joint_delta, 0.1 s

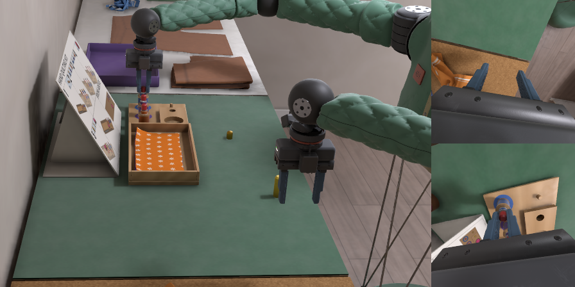R joints 87 58 -88 88 88 -88 -52, 848 -454 79, 1 0 -100, -99 12 -1, 16. L joints 99 73 -92 117 -85 94 -52, 649 429 181, 0 0 -100, -99 11 0, 59. Torso joints 573. Camera 1134 1622 891, -22 -88 -43, -97 22 6

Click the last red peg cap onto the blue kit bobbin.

R495500498498499505498484 L501500500500500501500500
